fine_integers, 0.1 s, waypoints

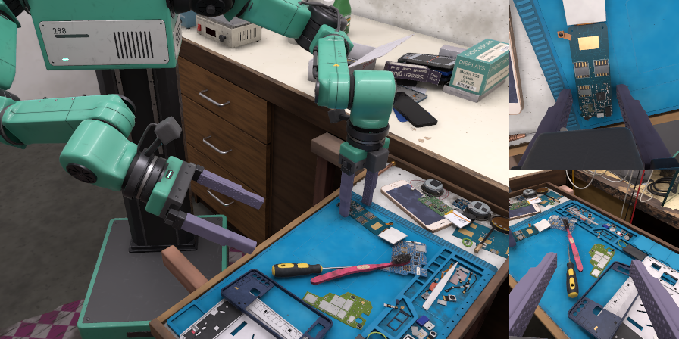R 495 256 142, 15 89 -43, 99 -17 -1, 80. L 320 461 21, 1 1 -100, 53 -85 0, 49. Camera 964 240 561, -82 4 -58, 5 100 0
49549,25598,14250,-16789,-14057,-10509,8000,32042,46086,2113,-30173,-8562,-186,4854

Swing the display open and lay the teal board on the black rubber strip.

49535,25585,14264,-16827,-14055,-10659,8000,32027,46069,4501,-30225,-8530,-75,7954
